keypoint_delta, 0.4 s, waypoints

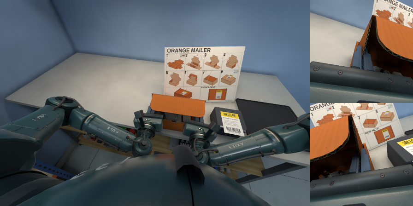R 192 401 309, 26 9 96, 96 5 -27, 3. L -9 398 350, 16 8 98, 99 -6 -16, 2. Base. Camera 507, 0 74 67, 100 0 0

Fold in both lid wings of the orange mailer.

R499500502507502498498501500 L500500500512499498489501502 B500500500
